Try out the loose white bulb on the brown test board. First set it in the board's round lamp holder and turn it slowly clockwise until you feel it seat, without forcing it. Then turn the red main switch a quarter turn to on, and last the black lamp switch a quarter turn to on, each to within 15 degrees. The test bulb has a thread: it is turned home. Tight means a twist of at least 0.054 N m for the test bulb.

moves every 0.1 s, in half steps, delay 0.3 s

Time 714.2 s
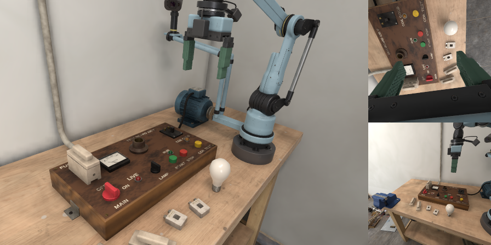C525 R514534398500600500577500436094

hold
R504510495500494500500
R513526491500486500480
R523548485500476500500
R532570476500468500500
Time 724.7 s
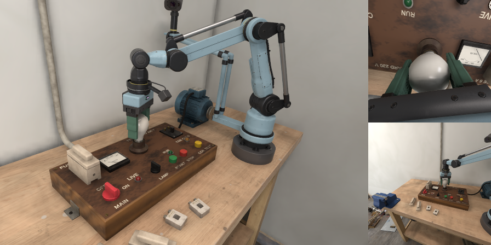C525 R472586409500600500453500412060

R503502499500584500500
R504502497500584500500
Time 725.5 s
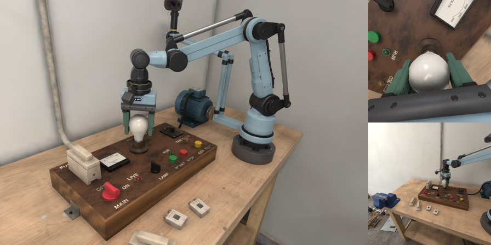C525 R472586409500600501401500512060

R501500498500570500500
R501500498499554502509
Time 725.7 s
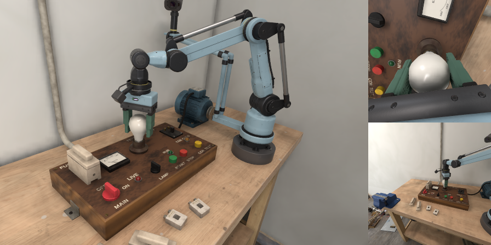C525 R472586409500600501409500542060

R501500498499532502500
R501500498500512500500
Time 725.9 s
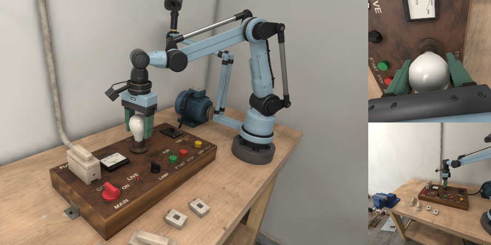C525 R472586409500600500425500566060

hold
hold
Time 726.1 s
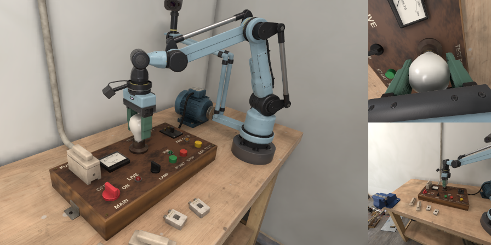C525 R472586409500600500437500578060

hold
R500500500
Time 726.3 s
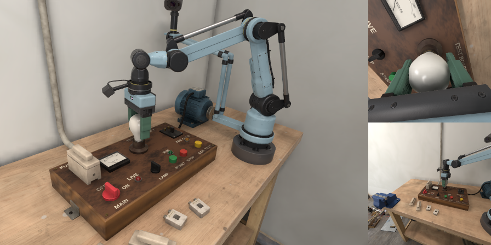C525 R473586409500600500439500579061

hold
hold
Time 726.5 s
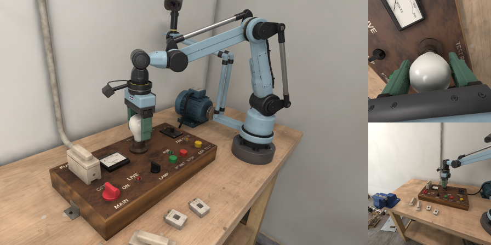C525 R473586409500600500439500579069

R500500500500472500500
R500500500500442500500
R500500500500416500500
R500500500500404500500
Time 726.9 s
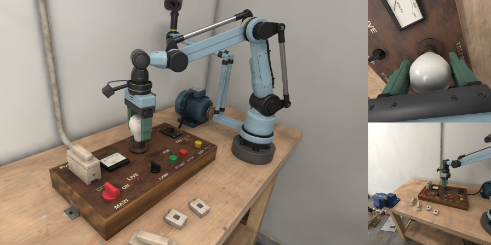C525 R473586409500600500437500578069

R500500500500396500500
R500498500500394500500
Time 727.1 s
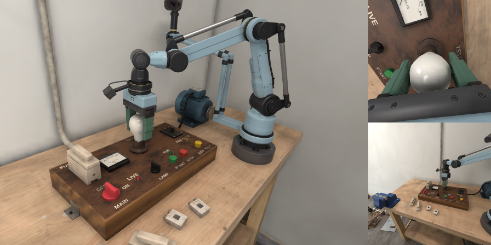C525 R473586409500600500419500559069

R500498500500394500500
R499500502500394500500
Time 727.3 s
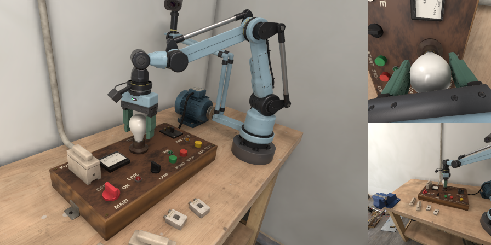C525 R473586409500600500404500526069

R499500502500394500500
R500500500500396500500
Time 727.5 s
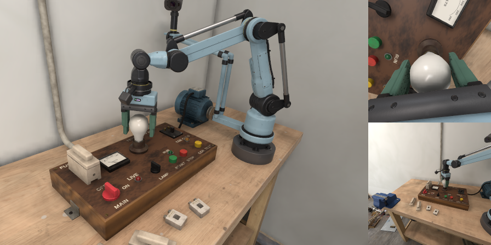C525 R473586409500600500401500488069

R500500500500394500500
R500500500500392500500
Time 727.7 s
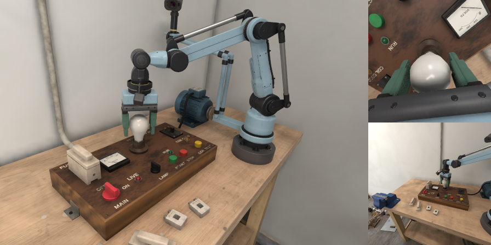C525 R473586409500600500413500452069

R500500500500394500500
R500498500500394500500
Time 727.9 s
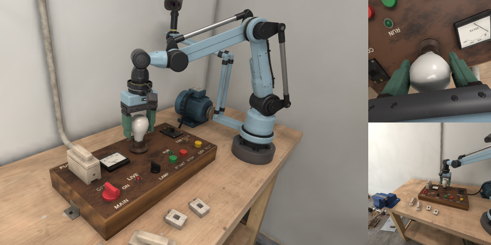C525 R473586409500600500437500422069

R500498500500394500500
R500500500500394500500
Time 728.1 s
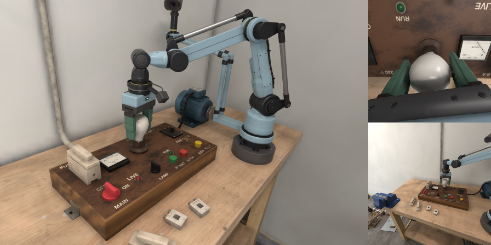C525 R472586409500600500471500404069

R500500500500394500500
R500500500502394501500
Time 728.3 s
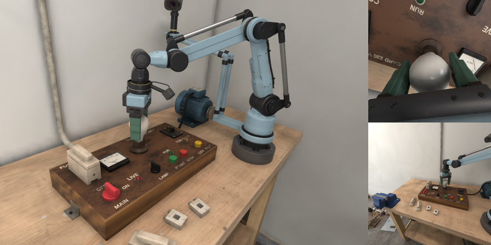C525 R472586409500600500509500400069

R500500500502392501500
R500500500500394500500
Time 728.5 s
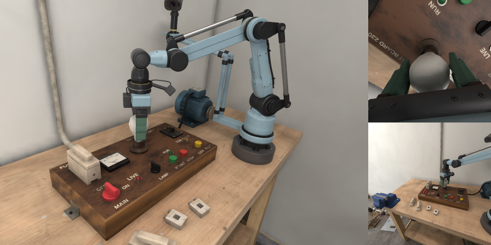C525 R472586409500600499546500411069

R500500500500394500500
R500500500500396500500
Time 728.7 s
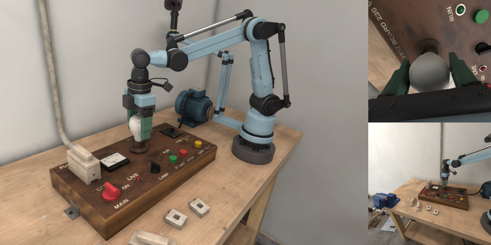C525 R472586409500600500576500435069

R500500500500408500500
R500500500500426500497
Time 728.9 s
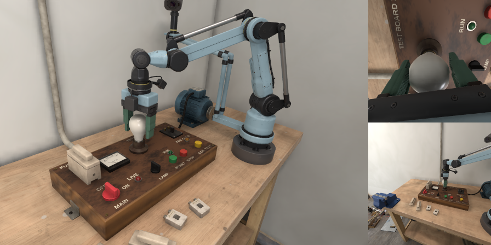C525 R472586409500600500595500468069

R499500502500458500496
hold
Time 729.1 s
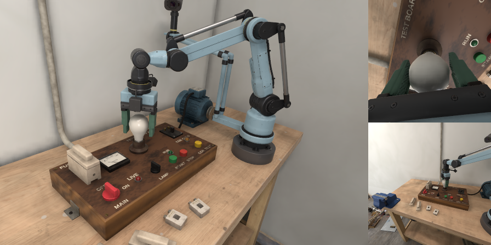C525 R473586409500600500600500505069

hold
R501500498500500500497
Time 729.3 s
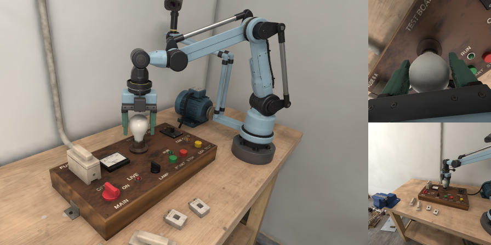C525 R472586409500600500596500528069

hold
R500500500500500500497
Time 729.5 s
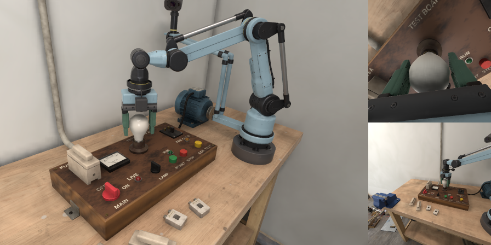C525 R472586409500600500595500530065

hold
hold
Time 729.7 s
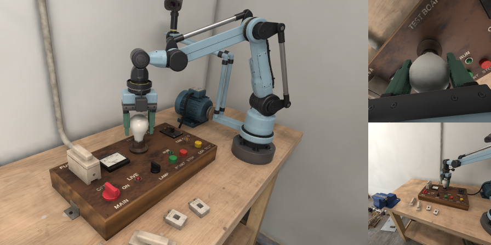C525 R472586409500600500595500530062

R500500500500500500497
hold
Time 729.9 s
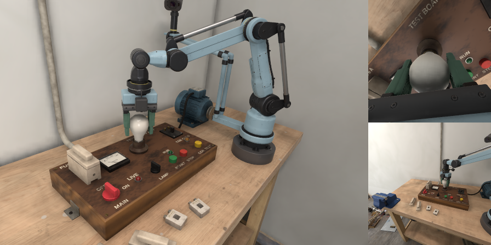C525 R472586409500600500595500530060

hold
R500500500500520500496
R500500500500542500509
R500500500500562500500
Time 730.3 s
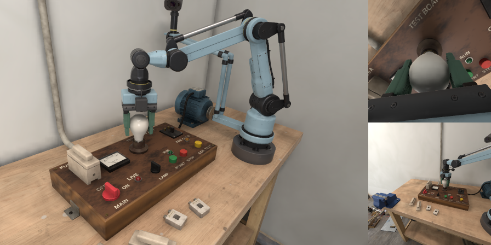C525 R472586409500600500595500531059

R500500500500574500500
R500500500500582500500
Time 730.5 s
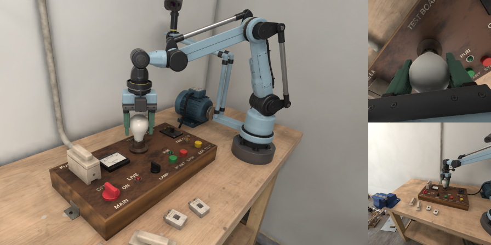C525 R472586409500600500599500517059

R500500500500584500500
R500500500500582500500
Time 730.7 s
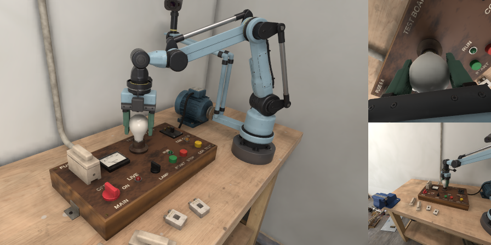C525 R472586409500600500600500490060

R500500500500580500500
R500500500500582500500
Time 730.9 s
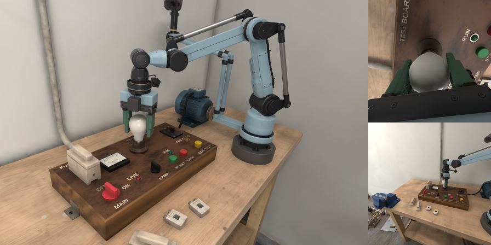C525 R472586409500600500592500461060

R500500500500584500500
R500500500500582500500
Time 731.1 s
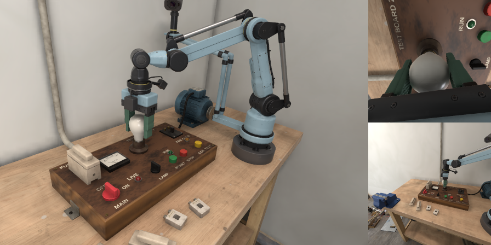C525 R472586409500600500577500436060

R500500500500582500500
R500500500500582500500
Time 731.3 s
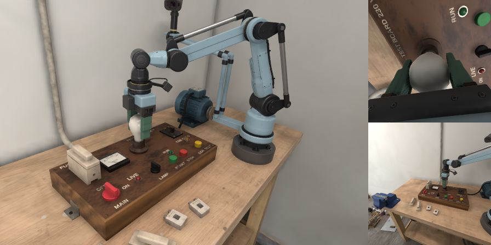C525 R472586409500600500554500416060

R500500500500582500500
R500500500500582500500
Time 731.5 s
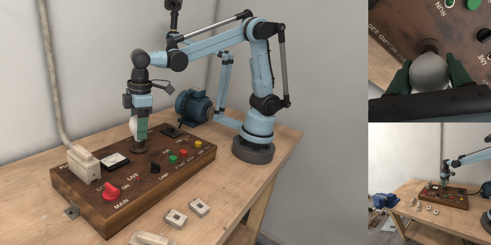C525 R472586409499600500527500404060

R500500500500582500500
R500500500500582500500
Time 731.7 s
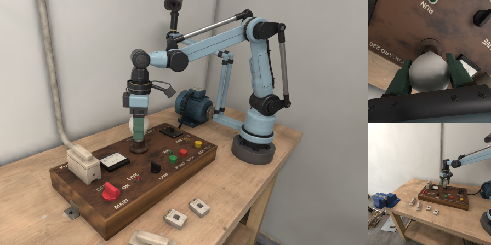C525 R472586409499600500497500400060

R500500500500582500500
R500500500498582499500
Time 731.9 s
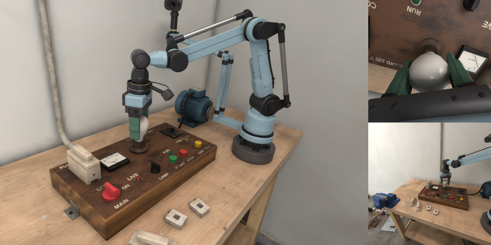C525 R472586409499600500468500405060

R500500500498582499500
R500500500500582500500
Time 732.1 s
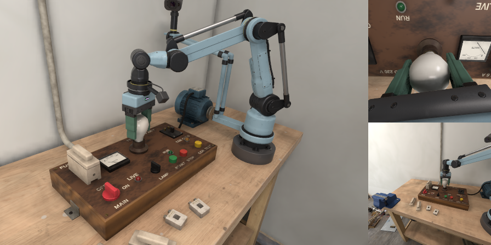C525 R472586409500600500441500419060

R500500500500582500500
R500500500500576500500
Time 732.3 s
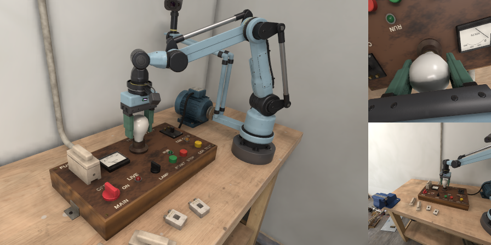C525 R472586409500600500420500440060

R500500500500568500500
R500500500500560500500
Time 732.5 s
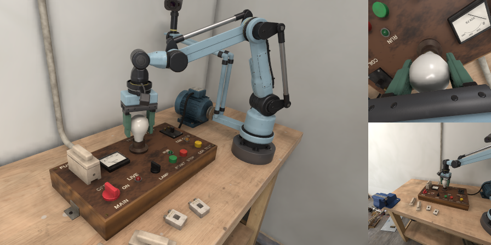C525 R472587409500600500406500466060

R500500500500552500500
R500500500500544500500
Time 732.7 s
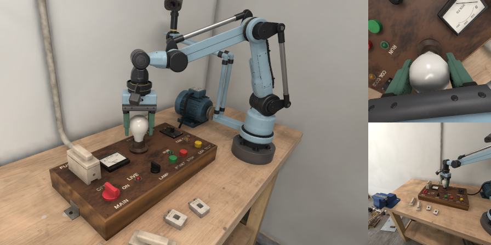C525 R472587409500600500400500491060

R500500500500538500500
R500500500500534500500
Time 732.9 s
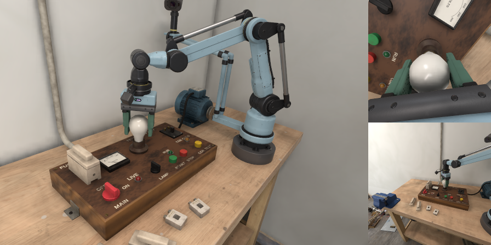C525 R472587409500600500401500510060

R500500500500528500500
R500500500500516500509
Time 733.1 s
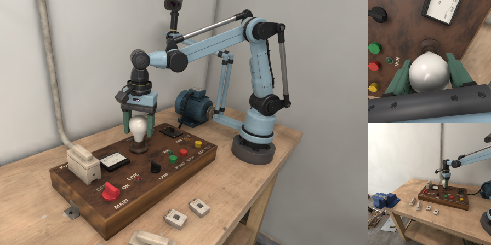C525 R472587409500600500403500524060

R500500500500506500500
R500500500500502500497
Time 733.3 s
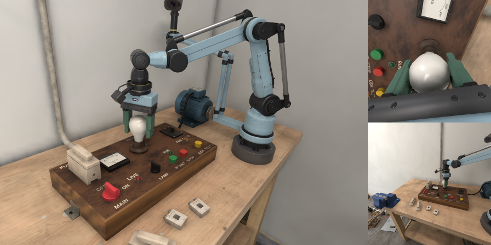C525 R472587409500600500406500534060

R500500500500500500496
R500500500500500500509
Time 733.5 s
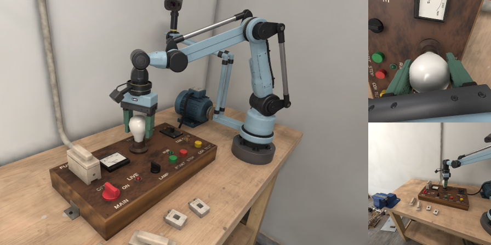C525 R472587409500600500407500536059

hold
hold
hold
